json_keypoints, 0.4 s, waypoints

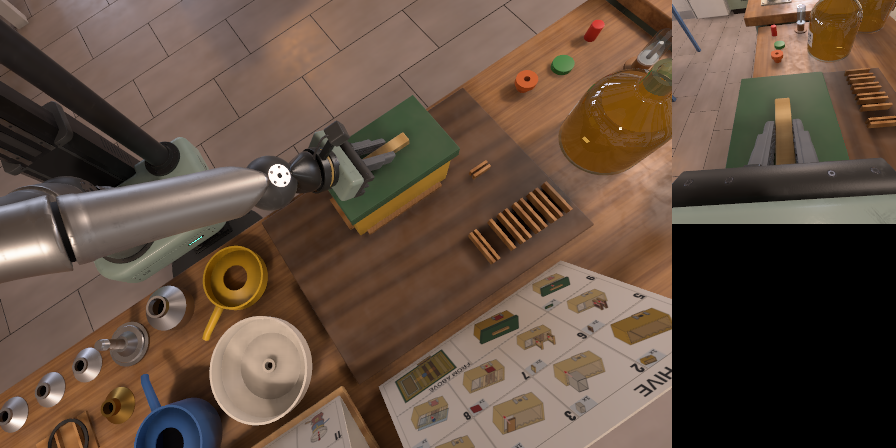R 304 545 172, 0 83 -56, 100 0 0, 20. Base. Camera 567 399 768, -32 1 -95, 53 83 -16
{"arm": {"points": [304.1, 446.1, 240.0, 283.8, 545.2, 172.5, 323.6, 545.3, 172.4]}, "base": [0.0, 0.0, 0.000]}

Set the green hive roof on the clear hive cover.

{"arm": {"points": [303.7, 446.0, 239.5, 278.3, 545.2, 172.3, 328.1, 545.4, 172.2]}, "base": [0.0, 0.1, 0.000]}
